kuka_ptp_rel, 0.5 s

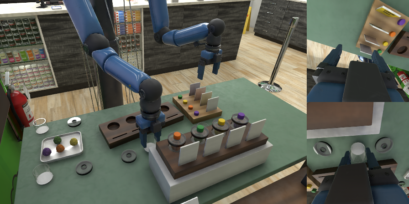R joints -9 28 57 0 -85 12, 593 -137 907, 0 0 -100, -6 -100 0, 48. L joints 12 7 108 0 -114 -12, 456 296 1012, 0 0 -100, 0 -100 0, 94. Torso joints 830. Base. Camera 1057 -446 1466, -68 47 -56, 56 83 1

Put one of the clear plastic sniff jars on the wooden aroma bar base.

R: PTP_REL {A1 -3.79, A2 -7.70, A3 19.51, A4 -0.02, A5 -11.82, A6 3.75}
R: GRIP(38.8)
